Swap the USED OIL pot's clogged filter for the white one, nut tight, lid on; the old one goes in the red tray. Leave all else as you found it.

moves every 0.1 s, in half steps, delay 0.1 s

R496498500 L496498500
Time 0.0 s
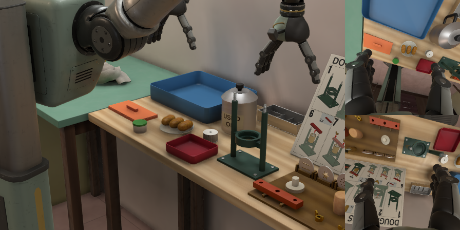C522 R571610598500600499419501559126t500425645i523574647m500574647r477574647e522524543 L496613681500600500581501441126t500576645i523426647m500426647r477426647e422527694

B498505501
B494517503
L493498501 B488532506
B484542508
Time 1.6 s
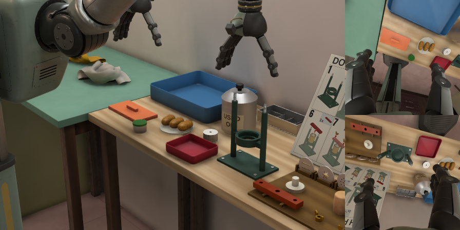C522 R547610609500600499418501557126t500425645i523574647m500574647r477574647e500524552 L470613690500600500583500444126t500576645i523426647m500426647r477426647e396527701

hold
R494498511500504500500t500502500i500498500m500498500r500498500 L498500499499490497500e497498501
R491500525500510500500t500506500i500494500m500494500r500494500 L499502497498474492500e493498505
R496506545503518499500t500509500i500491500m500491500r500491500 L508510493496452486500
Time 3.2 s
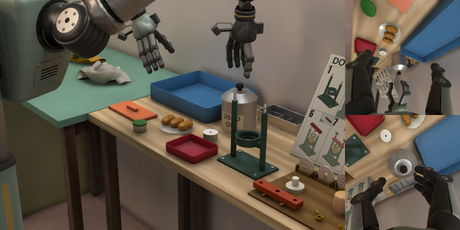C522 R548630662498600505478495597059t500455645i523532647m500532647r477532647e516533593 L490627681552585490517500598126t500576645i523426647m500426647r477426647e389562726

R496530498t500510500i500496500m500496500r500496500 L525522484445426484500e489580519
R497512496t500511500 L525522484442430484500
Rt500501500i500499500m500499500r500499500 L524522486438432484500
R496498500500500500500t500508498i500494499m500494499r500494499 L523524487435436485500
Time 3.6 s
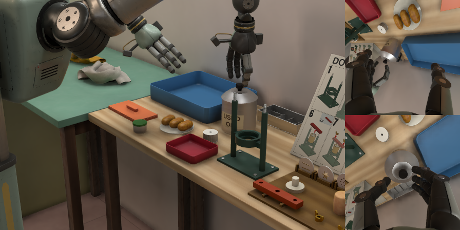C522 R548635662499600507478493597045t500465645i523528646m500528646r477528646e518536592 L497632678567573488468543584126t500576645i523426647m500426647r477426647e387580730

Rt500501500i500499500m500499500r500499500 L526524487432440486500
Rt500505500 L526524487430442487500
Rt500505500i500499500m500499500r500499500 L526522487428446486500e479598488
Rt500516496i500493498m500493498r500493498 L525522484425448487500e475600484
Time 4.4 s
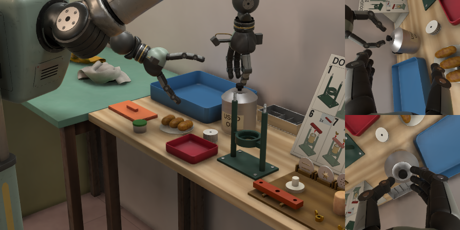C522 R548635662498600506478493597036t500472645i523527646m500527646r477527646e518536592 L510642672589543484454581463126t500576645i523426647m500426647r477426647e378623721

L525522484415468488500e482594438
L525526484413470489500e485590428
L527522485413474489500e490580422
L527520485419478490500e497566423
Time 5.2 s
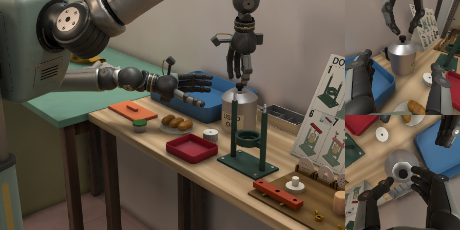C522 R548635662498600506478493597038t500471645i523527646m500527646r477527646e518536593 L521650667598513482482502402126t500576645i523426647m500426647r477426647e374650695

L498500499496500498500
hold
L498498499500500500500
hold
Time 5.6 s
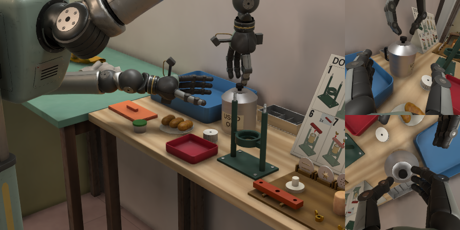C522 R548635662498600506478493597038t500471645i523527646m500527646r477527646e518536593 L521650667598512482482500402126t500576645i523426647m500426647r477426647e375651694

hold
R494496499 L494496499
hold
R494496499 L494496499
hold
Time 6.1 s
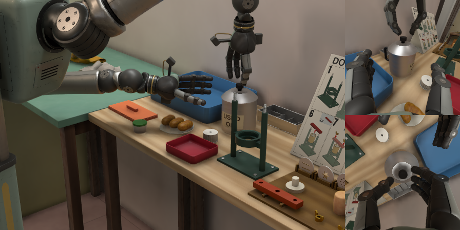C522 R547635662498600506478493597038t500471645i523527646m500527646r477527646e518536592 L521650667598512482482500402126t500576645i523426647m500426647r477426647e374651694

hold
hold
R497508501
R498520504t500501500i500499500m500499500r500499500
R499526502t500505500i500496500m500496500r500496500
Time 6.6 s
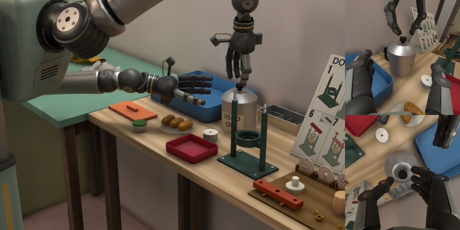C522 R547636663498600506478493597038t500471645i523527646m500527646r477527646e518537593 L521649667598512482482500402126t500576645i523426647m500426647r477426647e374651694

R498522499t500508500i500492500m500492500r500492500
R496512498t500511500i500489500m500489500r500489500
Rt500512500i500489500m500489500r500489500
R496498498t500501500i500501500m500501500r500501500
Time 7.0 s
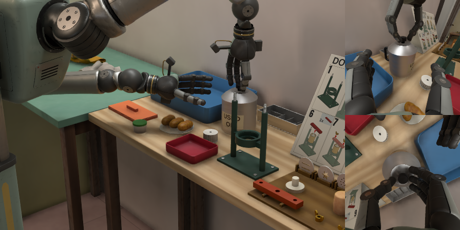C522 R548640663498600506478493597022t500479645i523519646m500519646r477519646e519538594 L521649667598512482482500402126t500576645i523426647m500426647r477426647e374651694

Rt500504498i500500499m500499499r500500499
Rt500508496i500499499m500495498r500499499
Rt500511495i500495498m500492497r500495498
hold
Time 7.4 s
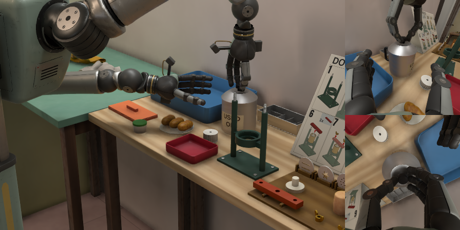C522 R548640663498600506478493597019t500483644i523516645m500520646r477516645e519538593 L521649667598512482482500402126t500576645i523426647m500426647r477426647e374651694

Rt500509497i500496499m500491497r500496499
R496494498
R496484498t500507498m500490497
R496472498t500507498m500489497
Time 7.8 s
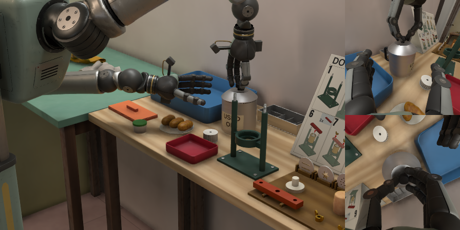C522 R547640662498600506478493597018t500484643i523512644m500520646r477512644e519538593 L521649667598512482482500402126t500576645i523426647m500426647r477426647e374651694

R498456499i500499500r500499500
R502444496500502500500t500508497m500488497
R513446484498514499500
R528460470498528499500
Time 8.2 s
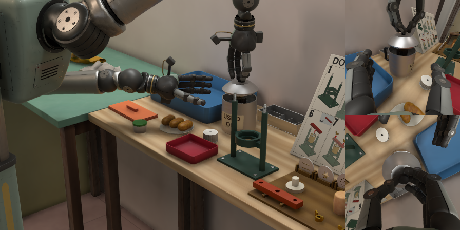C522 R548630662499600507480493598018t500484644i523512644m500520647r477512644e516533591 L521649667598512482482500402126t500576645i523426647m500426647r477426647e374651694

R548486449500542500500
R561510433500554500500
R570522426500560500500
R566528429498560499500
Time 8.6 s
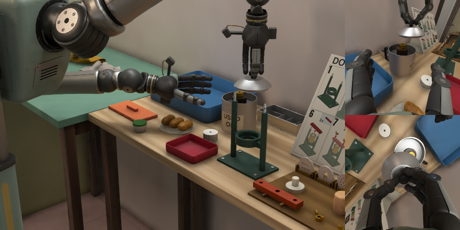C522 R560629650501600506514494599018t500484644i523511644m500520647r477511644e519537583 L521649667598512482482500402126t500576645i523426647m500426647r477426647e374651694

R557544438498554499500
R546564450500544500500
R526584469500526500500
R511596483499512497500
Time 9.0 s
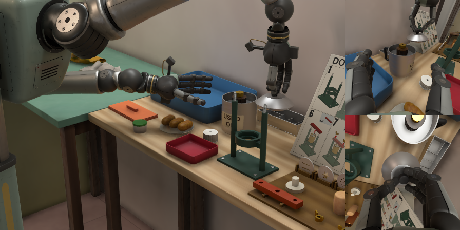C522 R572641638502600506549494587018t500484644i523511644m500520647r477511644e523547580 L521649667598512482482500402126t500576645i523426647m500426647r477426647e374651694

R501590494
R496576498501500498500t500508498i500499500m500487496r500499500
R496554500
R496530500
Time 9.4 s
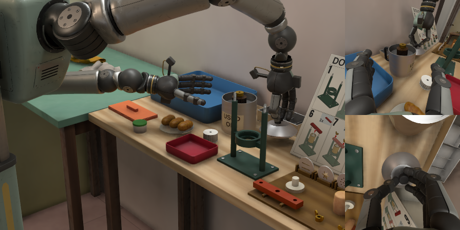C522 R573660637503600505551494586018t500484644i523511644m500520647r477511644e526554582 L521649667598512482482500402126t500576645i523426647m500426647r477426647e374651694

R496512500
hold
Rt500509497i500499500m500486496r500499500
hold
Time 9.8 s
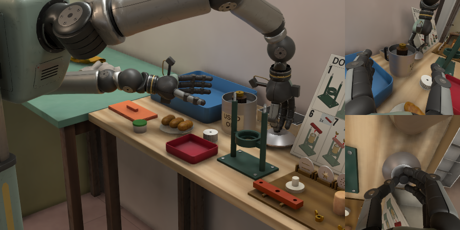C522 R573663637503600505551494586018t500484644i523510644m500520647r477510644e526555582 L521649667598512482482500402126t500576645i523426647m500426647r477426647e374651694

hold
R498500499
R498504499i500499500m500485495r500499500
R496508498
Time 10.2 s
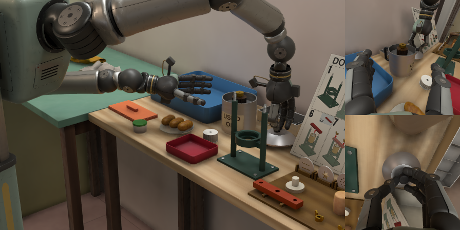C522 R573664637503600505551494586018t500485644i523510644m500520647r477510644e526556582 L521649667598512482482500402126t500576645i523426647m500426647r477426647e374651694

R496508500
R496508500
R498508499
R496496498
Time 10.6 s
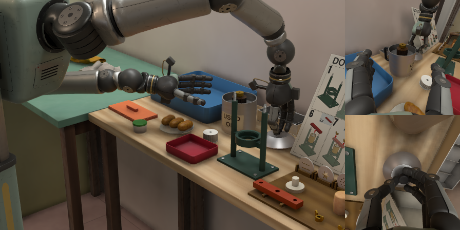C522 R573665637504600506551493586018t500484645i523509644m500520647r477509644e526556583 L520649667598512482482500402126t500576645i523426647m500426647r477426647e374651694

hold
hold
hold
hold
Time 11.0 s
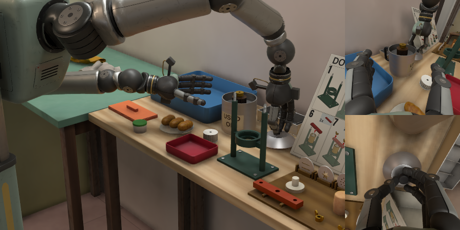C522 R573665637503600505551494586018t500484645i523509644m500520647r477509644e526556582 L521649667598512482482500402126t500576645i523426647m500426647r477426647e374651694

hold
Rt500505498m500491498 L505500498t500497500i500503500m500503500r500503500
R498496499t500501500m500499500 L521504495t500498501i500501501m500501501r500501501
Rt500499500i500501500m500501500r500501500 L542508491t500494502i500503501m500503501r500503501
R498496499 L558512490t500498500i500502500m500502500r500502500
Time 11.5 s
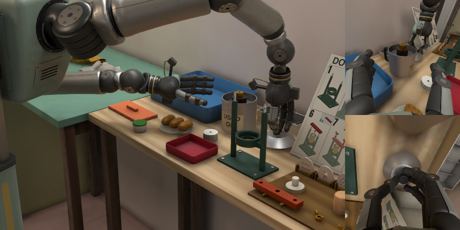C522 R573665637503600505551494586020t500483645i523509644m500521648r477509644e526556582 L524650666598512482482500402126t500574645i523427647m500427647r477427647e379650692

Rt500499499i500502500m500501499r500502500 L563512489t500497501i500501500m500501500r500501500
R497494501i500502500r500502500 L558510490t500494502i500503501m500503501r500503501
R496484500t500495499i500505500m500504499r500505500 L549508490t500500499i500501499m500501499r500501499
R496472500t500491500i500511501m500507500r500511501 L541504493t500499500i500501500m500501500r500501500e548474483
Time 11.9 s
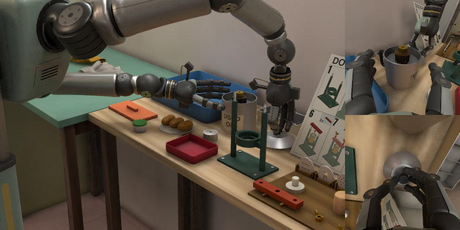C522 R573665637503600505551494586023t500482644i523511644m500522647r477511644e526555582 L538653664598512482482500402121t500569647i523430648m500430648r477430648e391646686

R495458502500502500500t500490501i500513502m500507500r500514502 L532504492t500504498i500498499m500498499r500498499e539476487
R492448502500504500500t500498501i500506502m500499500r500506502 L523502495t500500498i500501499m500501499r500501499
R484442512500510500500t500497500i500506501m500501500r500506501 L511502497t500496499i500506500m500506500r500506500
R474442522500518500500m500499500 Lt500491500i500509500m500509500r500509500
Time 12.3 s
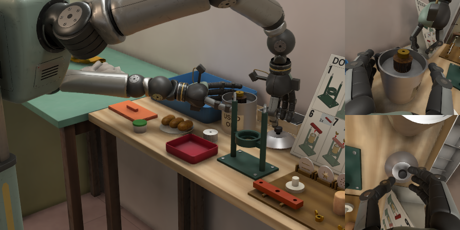C522 R573655637504600505553493585035t500475645i523522646m500527647r477522646e525551580 L545655662598512482482500402121t500570645i523431647m500431647r477431647e397642684

R458444539500532500500m500499500 Lt500489500i500510500m500510500r500510500
R445446554499544502500t500499500 Li500504500m500504500r500504500
R440448560499550502500 Lt500494500i500504500m500504500r500504500
R438450560500550500500 Lt500505500i500499500m500501500r500500499
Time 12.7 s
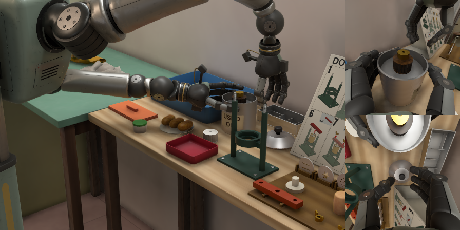C522 R562643649505600504577494564035t500473645i523525646m500526647r477525646e523546584 L545655662598512482482500402103t500560645i523441647m500440647r477440647e397642684

R438448560500552500500 Lt500501501i500502500m500504500r500503500
R441454559500552500500 Lt500494502i500504501m500505501r500505501
R449486547500542500500 Lt500490502i500506501m500506501r500506501
R463520534500530500500
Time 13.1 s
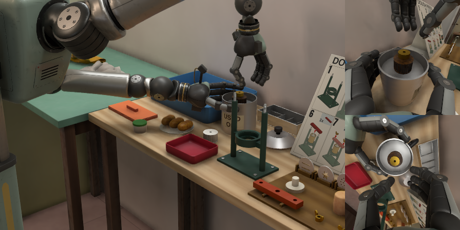C522 R551635660507600502593493536035t500473645i523525646m500526647r477525646e521542591 L545655662598512482482500402102t500562646i523443647m500442647r477443647e397642684

R481530517502516501500 Lt500489501i500506500m500509501r500508501
R493524505
R496512498 Lt500489500i500504499m500510500r500509500
R496502498 Lt500489500m500511500r500510500
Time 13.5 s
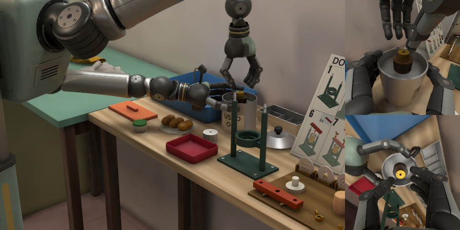C522 R548640663507600502596493526035t500473645i523525646m500526647r477525646e522544594 L545655662598512482482500402101t500560646i523449648m500442647r477443647e397642684

Li500502500
hold
Lt500490501i500499500m500507501r500507501
Lt500493501i500498500m500506501r500505501
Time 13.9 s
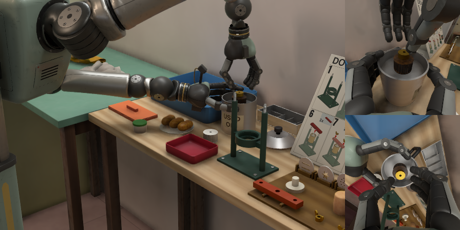C522 R548641663507600502596493526035t500473645i523525646m500526647r477525646e522544594 L545655662598512482482500402102t500562645i523448647m500442647r477443647e397642684

R496498498 Lt500495501i500496500m500505501r500504501
Lt500497501i500496500m500504501r500504501
Lr500503500
Lt500494501i500499500m500506501r500505501
Lt500490502i500502500m500507501r500506501
Lt500487502i500504500m500508501r500507501
Lt500487501m500509500r500508500
Lt500485501i500504500m500511500r500510500
Lt500486501
R496502498t500499500i500501500r500501500 Lt500489501i500501500m500509501r500509501
R495506497 Lt500492501i500499500m500508501r500507501
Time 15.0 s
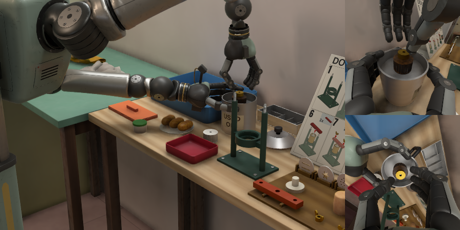C522 R548641663507600502596493526035t500473645i523525646m500526647r477525646e522544594 L545655662598512482482500402100t500561645i523452647m500442646r477443646e397642684

R493514496499500497500 Lt500494501i500497500m500507501r500506501
R493520496 Lt500495501m500506501r500505501
R493520496t500503500i500497500m500496500r500497500 Lt500496501i500497500
R496516498t500507500i500494500m500493500r500494500 Lt500497500i500497499m500505500r500504500
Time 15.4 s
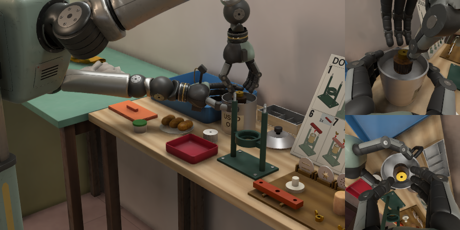C522 R547644662508600502596492526036t500472645i523525646m500526647r477526646e523546594 L545655662598512482482500402101t500562645i523450647m500442646r477443646e397642684

R496510500t500510500i500490500m500490500r500490500 Lt500496500
Rt500511500i500489500m500490500r500489500 Lt500494501i500500499m500506501r500505501
R496498500t500503499i500499500m500498499r500499500 Lm500505501r500504500
Rt500506497i500500499m500496498r500500499 Lt500495501
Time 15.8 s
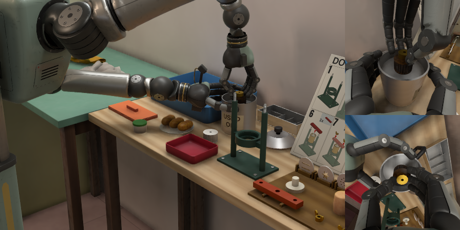C522 R547647662508600502596492526022t500480645i523515646m500519648r477516646e523546594 L545655662598512482482500402102t500562645i523449646m500443646r477444646e397642684

Rt500510495i500499498m500493496r500499498 Li500499501
R496498500t500511495m500492497 Lt500496501r500503501
R494498499500486500500t500512496i500496499m500490497r500496499 Li500499500m500504500
R495496497500460500500 Lt500495501m500505501r500504501
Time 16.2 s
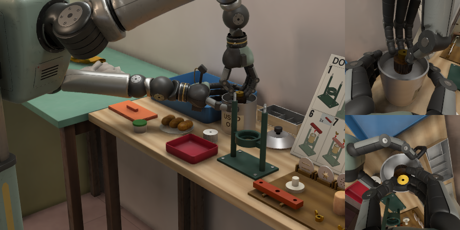C522 R546647662508600502596492527021t500481644i523515645m500520646r477515645e523546594 L545655662598512482482500402102t500562645i523448647m500443646r477443646e397642684

R497496496500432500500i500497500m500488497r500497500 Lt500491501i500502500m500507501r500506501
R499498497500406500500t500511496 Lt500489501i500503500m500508501r500507500
R499498497500392500500t500508497m500487496 Lt500490501
R499498497501388498500t500509497i500499500m500486496r500499500
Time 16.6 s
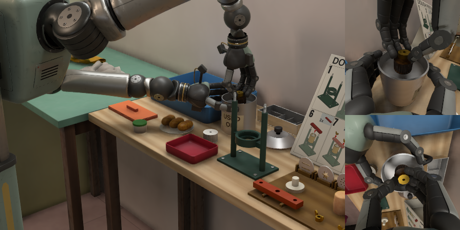C522 R547647662505600505566493575020t500483644i523512645m500521647r477512645e522544592 L545655662598512482482500402101t500561645i523449647m500443646r477443646e397643684

R499498497501388498500t500510497i500498500m500485496r500498500 Lt500492501i500500501m500507501r500506501
R499498497500386500500 Lt500494501i500499500m500506501r500505501
R500498500500386500500m500483495 Lt500495501i500498500m500505501r500504501
R500498500500386500500t500510496i500498499r500498499 Lt500495501
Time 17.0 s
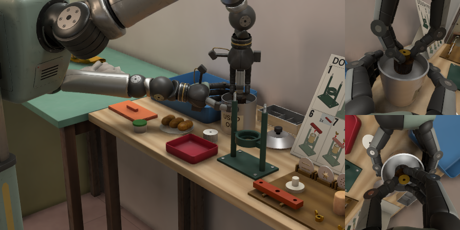C522 R547647662498600507478493597020t500484644i523510645m500521648r477510645e520540594 L545655662598512482482500402101t500562645i523449647m500443646r477444646e397643684

R498498499501388498500 Lt500496501i500498500
R498498499501388498500e488488534 Lm500504500r500503500
R498498499498386499500e495502534 Lt500494501
R499498502498388499500e503514527 Lt500491501i500501500m500504500r500503500
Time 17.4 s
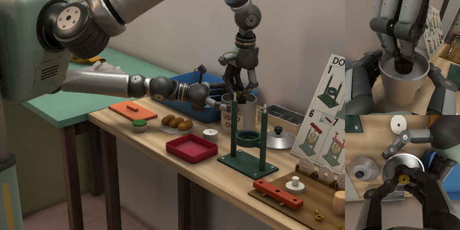C522 R548646662494600504419493558020t500484644i523509644m500521648r477509644e517537600 L545655662598512482482500402102t500564645i523448647m500444646r477445646e397643684

R499498502501388498500e505518523
R497498501501388498500e503514524 Lt500492501
R496498500499388497500e499510527 Lt500493501
R497498501499388497500e497508526 Lt500494501i500499500r500502500
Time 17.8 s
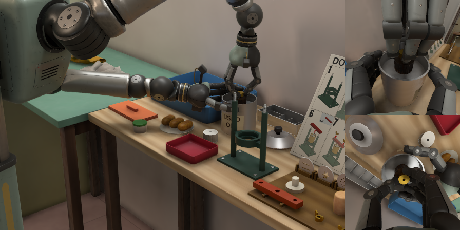C522 R548646663493600498403493478020t500484644i523509644m500521648r477509644e518539604 L545655662598512482482500402101t500563645i523449647m500444646r477445646e397642684

R497498501500386500500m500482494e498508524 Lt500495501m500503500
R496498500500386500500e499506518
R496498498501386498500e500506512 Lt500496501i500499500
R496500498501388498500e502508505
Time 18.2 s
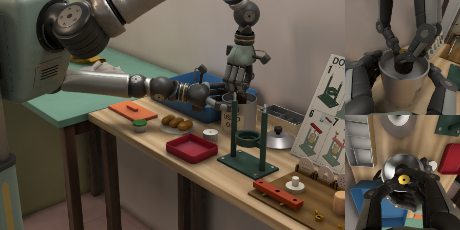C522 R547646664496600493462492408020t500484644i523509644m500521648r477509644e517540607 L545655662598512482482500402102t500563645i523448647m500444646r477444646e397642684

R496498498501388498500e501504503
R496498498501388498500e502500496 Lt500495501
R496498498502386496500e506504489 Lt500494501
R497498496502388496500e503500490
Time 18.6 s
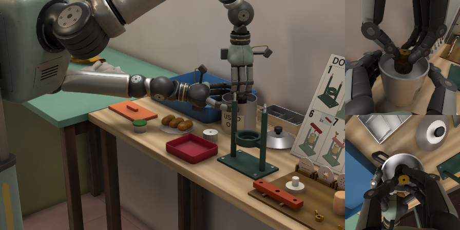C522 R546646663502600493534492406019t500484644i523509644m500521647r477509644e518540605 L545655662598512482482500402102t500563645i523448647m500443646r477444646e397642684

R497498496501388498500e503500486 Lt500493501i500501500m500504501
R497498496501390498500e501498485 Lt500493501m500505501r500504501
R497498496501398498500t500506498m500491497
R497498496501416498500t500501500m500500501 Lt500493501i500501500m500507501r500505501
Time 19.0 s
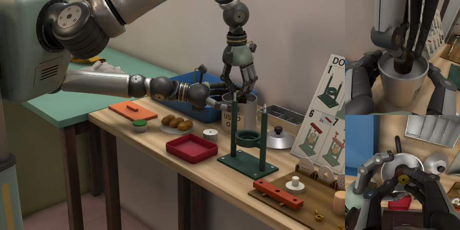C522 R546647663507600497592492461019t500483644i523509644m500520647r477509644e518538601 L545655662598512482482500402102t500562645i523448647m500442646r477443646e397643684

R496498498500442500500t500499500i500501500m500501500r500501500 Lt500492501i500502500r500506501
R497498501500474500500 Lt500491501
Rt500499499i500502500m500501499r500502500
Ri500502500r500502500 Lt500492501
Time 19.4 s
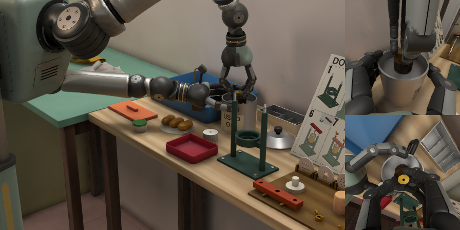C522 R546646663508600499600492495023t500482644i523510644m500522648r477510644e517536601 L545655662598512482482500402101t500561645i523450647m500442646r477443646e397643684

R496498498t500495500i500506501m500505500r500506501 Lt500493501
Rt500490501i500512502m500506500r500512502 Lt500494501i500499500m500506501
Ri500512502m500504500r500512502 Lr500505500
R497498501500504500500t500494501i500510502m500501500r500510502 Lt500495501
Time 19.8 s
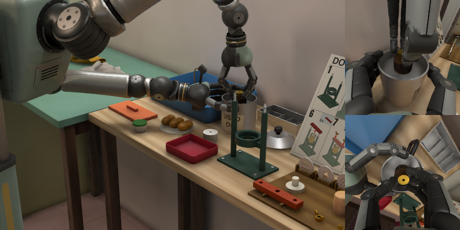C522 R546647662508600499600492494035t500475645i523519645m500527647r477520645e517536601 L545655662598512482482500402101t500561645i523449647m500442646r477443646e397643684

R500498500500524500500t500498500i500506501m500499499e507514504 Li500499500
R503498499500552500500
R503498499500580500500r500502500 Li500499500r500504501
R500496500500600500500
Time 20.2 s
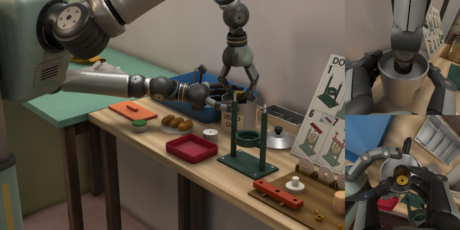C522 R547647663507600497591492460036t500473645i523525646m500526646r477525646e518539602 L545655662598512482482500402101t500562645i523449647m500443646r477444646e397643684

R497496501500610500500r500501500
R498498499500612500500e512528511 Lt500493501r500505500
R498498499498612499500 Lt500491501i500501500m500506500
R499498497500614500500
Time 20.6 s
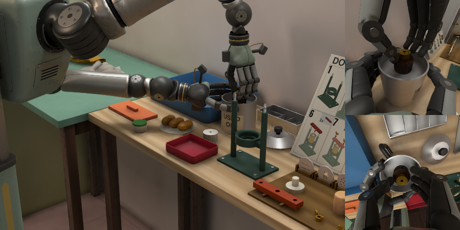C522 R547646663503600493532492406036t500473645i523525646m500526646r477526646e520544603 L545655662598512482482500402101t500562645i523449647m500443646r477444646e397643684

R498498499500614500500e512530502
R498498499500614500500e509522505 Lt500493501m500506501
R498498499499612502500 Lt500495501i500499500
R498496499500612500500e503506499 Lt500496501m500505501r500504501
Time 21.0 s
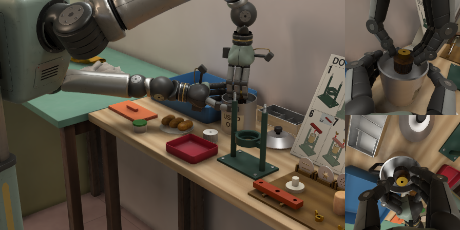C522 R547646663496600493451493413036t500473645i523525646m500526646r477526646e522548602 L545655662598512482482500402101t500561645i523449647m500442646r477443646e397643684

R499498497500614500500
R496496498500614500500e504506489
R497498496500612500500 Lt500494501m500505501
R496498498500612500500e504504484 Lt500492501i500501500m500506501r500505500
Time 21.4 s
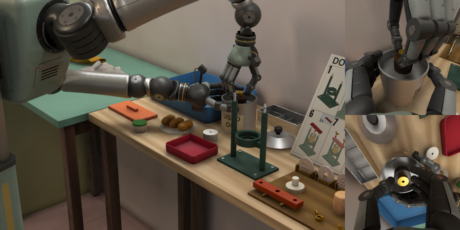C522 R547646663493600498402493480036t500473645i523525646m500526646r477526646e523549598 L545655662598512482482500402102t500562645i523448647m500443646r477444646e397643684

R496498498500612500500
R496496498500614500500e503500481 Lt500491501
R496498498500614500500 Lt500492501
R496498500502612501500e502504483
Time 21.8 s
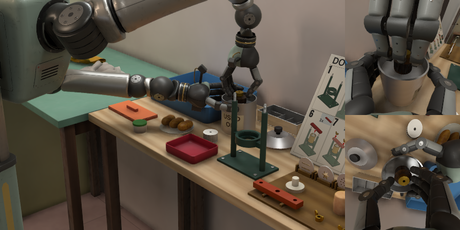C522 R547646663495600504419493559036t500473645i523525646m500526646r477526646e524550593 L545655662598512482482500402101t500561645i523449647m500443646r477443646e397642684

R495498497501614503500 Lt500494501
R496496498500614500500 Li500499500
R496498500500614500500e500500496 Lt500495501m500505501r500504501
R494498499500614500500
